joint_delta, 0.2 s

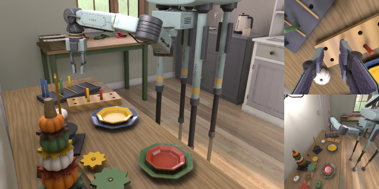R joints -39 110 79 108 69 93 63, 654 -150 172, 2 -1 -100, -70 72 -2, 27. Torso joints 614. Base. Camera 1159 877 499, -61 -69 -38, -75 66 0

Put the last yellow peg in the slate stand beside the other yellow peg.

R432482494516505513551500
